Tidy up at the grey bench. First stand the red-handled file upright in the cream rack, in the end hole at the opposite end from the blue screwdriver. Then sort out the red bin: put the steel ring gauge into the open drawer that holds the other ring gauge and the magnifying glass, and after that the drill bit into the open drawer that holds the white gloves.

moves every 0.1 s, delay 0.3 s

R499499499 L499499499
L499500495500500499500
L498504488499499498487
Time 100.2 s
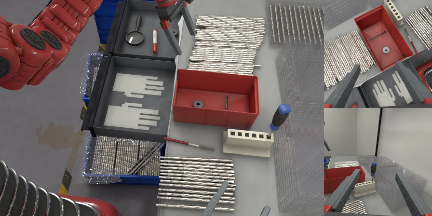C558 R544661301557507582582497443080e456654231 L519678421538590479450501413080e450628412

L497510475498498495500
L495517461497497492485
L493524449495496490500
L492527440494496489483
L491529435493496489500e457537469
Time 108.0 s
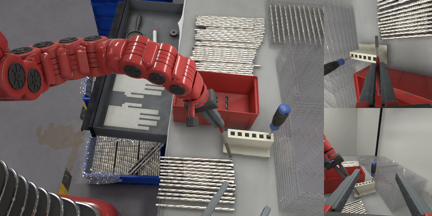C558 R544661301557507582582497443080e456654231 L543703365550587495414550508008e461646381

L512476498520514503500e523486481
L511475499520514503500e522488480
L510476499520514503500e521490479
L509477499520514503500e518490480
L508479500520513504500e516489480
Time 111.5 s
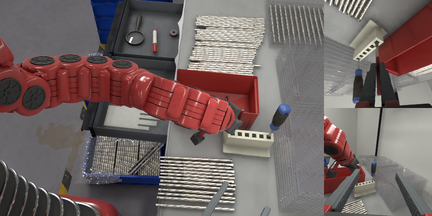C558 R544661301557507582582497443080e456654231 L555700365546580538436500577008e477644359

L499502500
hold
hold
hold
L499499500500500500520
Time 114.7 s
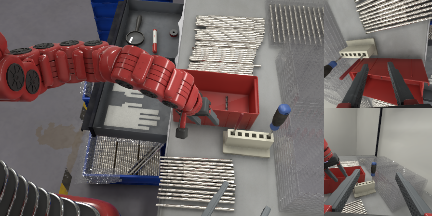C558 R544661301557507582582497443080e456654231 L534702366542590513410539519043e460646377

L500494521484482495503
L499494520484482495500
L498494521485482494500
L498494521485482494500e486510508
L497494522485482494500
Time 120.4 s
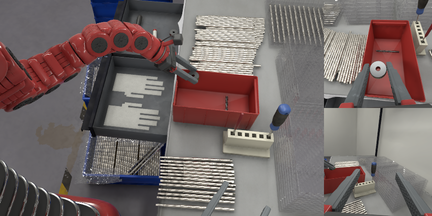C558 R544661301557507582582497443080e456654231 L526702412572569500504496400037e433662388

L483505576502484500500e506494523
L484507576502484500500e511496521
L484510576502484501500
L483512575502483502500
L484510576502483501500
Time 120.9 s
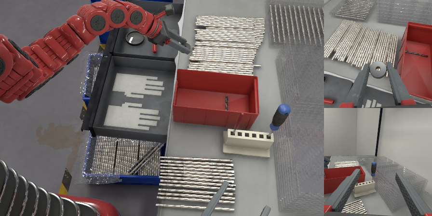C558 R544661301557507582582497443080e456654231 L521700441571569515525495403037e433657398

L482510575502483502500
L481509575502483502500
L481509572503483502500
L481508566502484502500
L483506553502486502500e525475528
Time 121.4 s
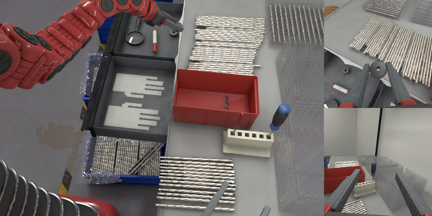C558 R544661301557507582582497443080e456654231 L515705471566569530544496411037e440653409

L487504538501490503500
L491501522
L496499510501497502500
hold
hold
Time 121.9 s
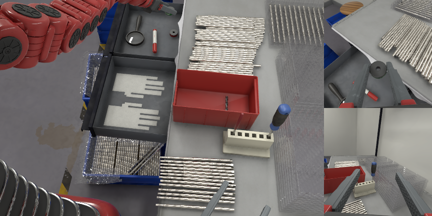C558 R544661301557507582582497443080e456654231 L509709495558569543561499420037e451644421

L499498499
hold
hold
L499499499
R499503499e501505501 L499502499e500505500
R499509499e501510501 L499508499e500511500
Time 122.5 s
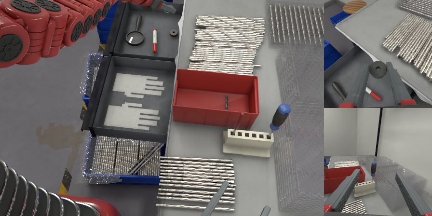C558 R544661301557507582582497443080e456654231 L508709497556570544562500422037e453641423

R499516499e501518501 L499515499e500518500
R499522499e501523501 L499522499e500523501
R499528499e500528502 L498527500e501525502
R499532499e500531502 L498531500e501527503
R498531499e500531502 L499530499e501528502
R499529499e500529501 L500527499e501527501
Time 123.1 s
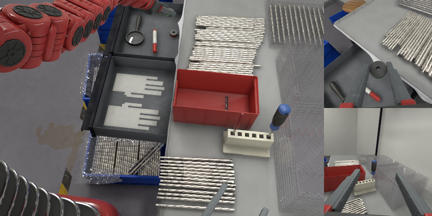C558 R544666301557507582582497443080e456659231 L508713496556570544562500421037e453646423

R499527499e501528501 L500525499e501526501
R499525499e501527501 L499523499e501526500
R499526499e501527500 L499525499e501526501
R498525499e501526500 L499524500e501526500
R499526499e501527500 L499525499e501527500
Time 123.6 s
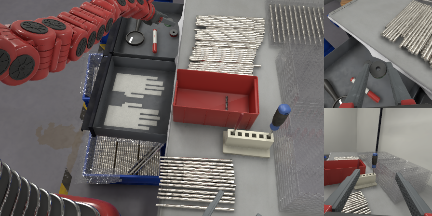C558 R544678301557507582582497443080e456671232 L508726497556570544562500422037e453657424

R499527499e501528501 L499525500e501527501
R499526499e501528501 L500524499e500528500
R499526499e501527501 L500525499e501527501
R499525500e501527501 L499524499e501526500
R499525500e501527501 L498525499e501526500
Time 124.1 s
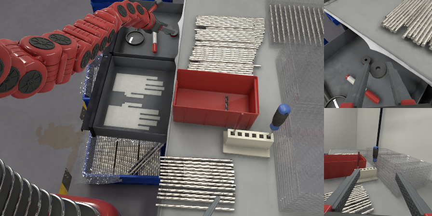C558 R544689301557507582582497443080e456682232 L508737497556570544562500422037e453668424

R499525499e501527500 L499524499e500527500
R499525499e501526500 L500524499e501526500
R499525499e501527500 L500524500e501526501
R499526499e501528500 L499525500e501527501
R499525499e501527500 L499524500e500528499
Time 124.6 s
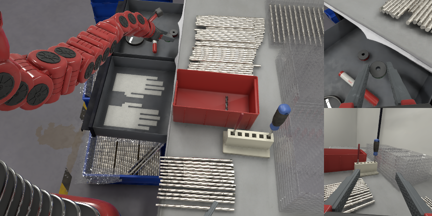C558 R544700301557507582582497443080e456693232 L508748496556570544562500421037e453679424

R499521499e501525499 L499520499e500528497
R499515500e501519499 L499514499e500522497
Re501511499
hold
R499500499 L499500499
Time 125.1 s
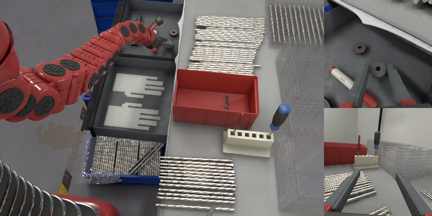C558 R544711301557507582582497443080e456703231 L508758497556570544562500422037e453690424

hold
hold
hold
hold
L499499499500500500511
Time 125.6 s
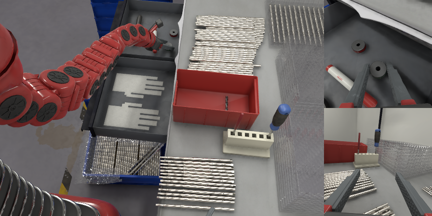C558 R544713301557507582582497443080e457706231 L508761497556570544562500421037e452694423

hold
hold
hold
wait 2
L498495499
L498490499500500499500
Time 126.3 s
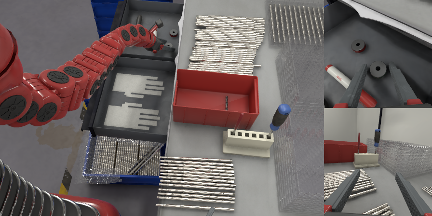C558 R544713301557507582582497443080e457706231 L508761496556570544562500422048e453694423

L495479501501499498500
L489465505503497496500
L486452509506495493500
L485442514509493489500
L491440517512492486496
L502440519514490484500
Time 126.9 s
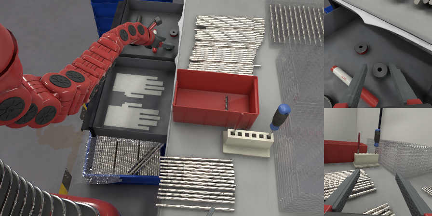C558 R544713301557507582582497443080e457706231 L507757497556569545563500422048e450694421

L517448517515489484493
R499499500 L532457514515487484500
L545466512514485485497
R499499500 L554474507513483487500
L558481501510483490497
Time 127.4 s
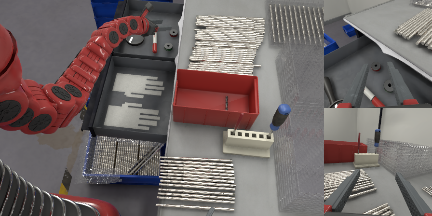C558 R544713301557507582582497443080e457706231 L505734504560551562572500430041e442696417

L557484494506483494500
L554489487501484498497
L550489480497486501500
L546489473493488504500
L543488468490489505497e567418496
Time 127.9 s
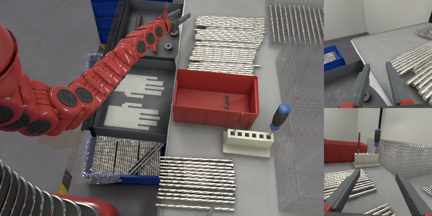C558 R544713301557507582582497443080e456706231 L523724507554531578583496444035e465693410

L540485461487490506500e557411502
L537480454485491507497e547412501
L529477447483491509500e539418494
L521477440481491510500
L515480434480492510500
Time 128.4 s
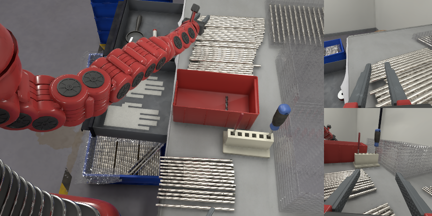C558 R544713301557507582582497443080e456706231 L544721498539538584592493461029e492669405

L513482429479494510500
R499499499 L513481427479495509500
L511481425479495508500
L510481431481496506500
L506484439484496506500e513478467
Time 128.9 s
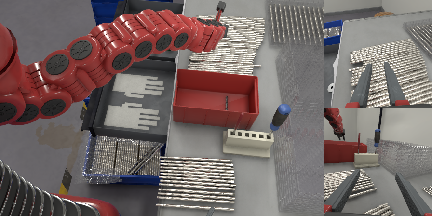C558 R544713301557507582582497443080e456706231 L555713475525560576596495472026e506641399

R499499500 L505486449486497505500e509489468
R499499500 L502488450487497505500e508495468
L501487443485497505500e506495465
R499498500 L499488434484497506500e507493463
L499490427482497506500e507497461
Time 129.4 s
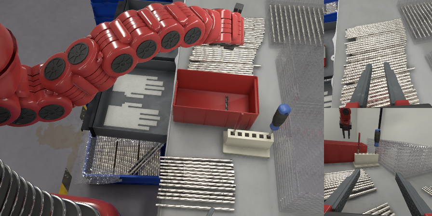C558 R544713300557507582582497443080e456706231 L560706450516578560598497478026e512627386

L497498424481496506500e507506461
L495510427481496505500e507520465
L493524433480497505500e505536471
R499499500e501501501 L492539442481498504500e503548481
Re501500501 L492550453483498503500e502548493
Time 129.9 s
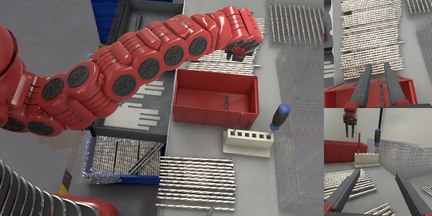C558 R544713301557507582582497443080e456706231 L560703425509591541599498483026e513624373

L492556465485498502500e502540504
Re501500501 L493553476488498502500
L493542486492499501500
L496529492
L498513496498500499500
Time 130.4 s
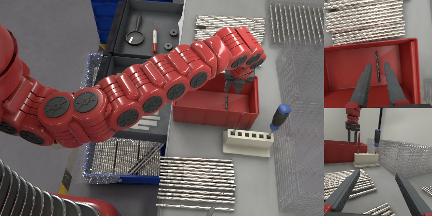C558 R544713301557507582582497443080e456706231 L558718402503598518599500487026e514639365

hold
hold
hold
L499503500
L499507501500500501496
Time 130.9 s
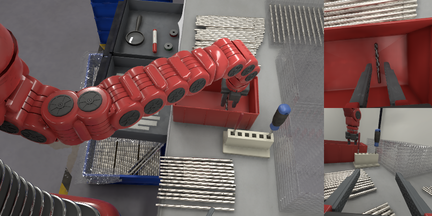C558 R544713301557507582582497443080e456706231 L557730399502599511599500488026e514645368

L498511501
L498513501
L498511500
L499508501
hold
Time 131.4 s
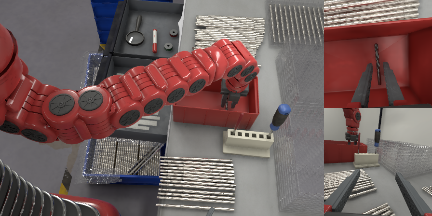C558 R544713301557507582582497443080e456706231 L557732399501599510599500488022e515647369

hold
hold
L499498499500500500478
hold
hold
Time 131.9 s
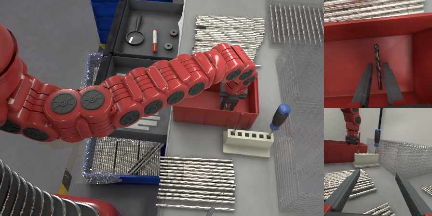C558 R544713301557507582582497443080e456706231 L557736399501599510599500488022e515650369

L499499500
hold
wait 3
Le503495502
Le504487506
Re501501501 Le504483509
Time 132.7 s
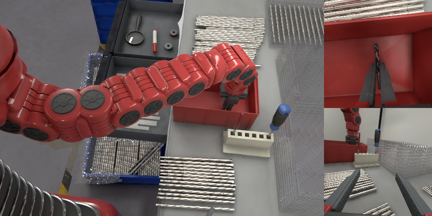C558 R543713301557507582582497443080e456706231 L556736399501599510599501488008e515651369

Re501500501 Le504483510
Le504485511
L499499500499500499500
Re502500501 Le502491511
Le501493511
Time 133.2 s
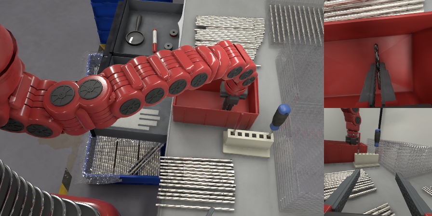C558 R543713301557507582582497443080e456706231 L557736399501599511599501488008e516645371

hold
Re501499501 L499498500e501497509
Le500499508
Le500500509
Le498502507
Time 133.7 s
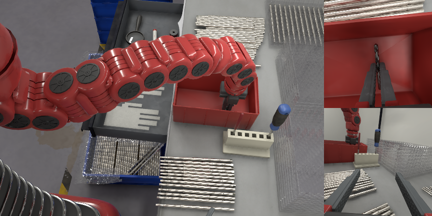C558 R544713301557507582582497443080e456706231 L556736399501599510599500488008e517640375

Le498503508
Le497504510
Le495504512
hold
Re502503500 Le491509515
L496499499
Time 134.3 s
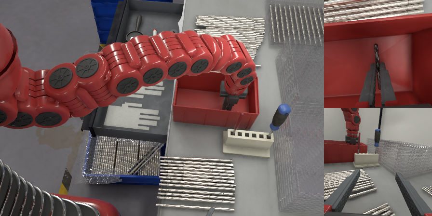C558 R544713301557507582582497443080e456706231 L557736399501600510599500488008e517639377

R499498499 L497499498e490515510
L499495499e491512508
R499499500 L500489499e492506507
L499477499499498500500e491495507
L500461500500497500500e488491508
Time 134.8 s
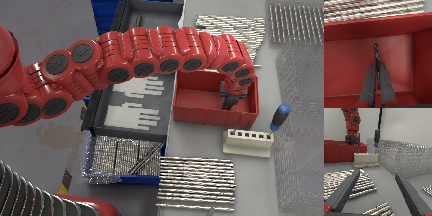C558 R543713300557507582582497443080e456706231 L556736399501599511599500488008e515641381

Re501500501 L500447500499493499500e485489510
L498435499498490499500e486482510
R499499500 L497431501497486498500
L495433503497484498500
L494444507496481498500e490481514
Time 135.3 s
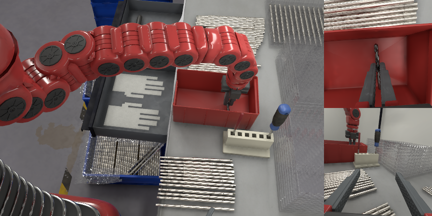C558 R543713301557507582582497443080e456706231 L557729400501599511600500490008e510639384

Re501501500 L493455509496478497500e491491515
L491470513495476497500
L491479516495475497500
L491487519495475497500e491498519
Re501500500 L490493519495475497500e490494520
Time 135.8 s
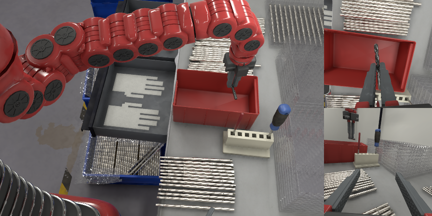C558 R543713301557507582582497443080e456706231 L555704401503600508599496511008e504630389

L490497520495475497500e488493520
L490500519494475497500
L489502520494475497500
L490503520494475497500
L489504520494475497500
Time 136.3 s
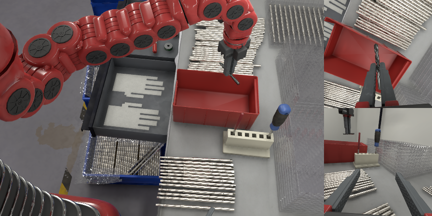C558 R543713301557507582582497443080e456706231 L552697408506600502588494547008e499629396

Re501499501 L489506520494475497500e486505519
L489506519494476498500e486503519
L488506520494476498500e486497518
L488507519494475498500e484502518
L488508519494475497500
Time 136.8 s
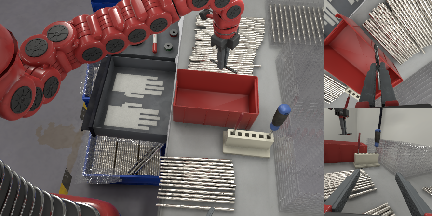C558 R543713301557507582582497443080e456706231 L549699416510599497568495573008e494633405

L488508518494475498500
L488508518494475498500
L488509517494475498500
L488510517494475498500
L488510516494476498500
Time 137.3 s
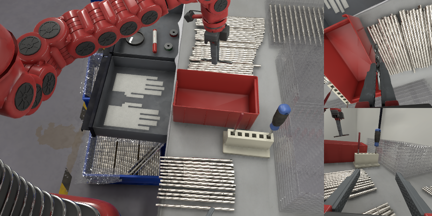C558 R543713301557507582582497443080e456706231 L544702425515599492536502593008e487634412

L487511516493476498500
L487512515493475498500
L487512515493475498500
L487512514494475498500
L486512515494476498500
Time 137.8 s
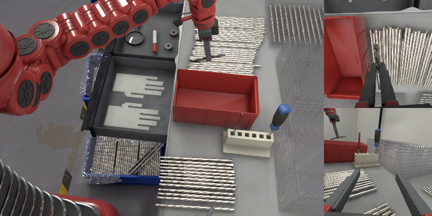C558 R543713301557507582582497443080e456706231 L539707432521597490502510599008e480639417

L486511514494476498500
L486511514493476498500e482513507
L486511513493475498500e482515505
L486511514493475498500e484520504
L485511513494475498500
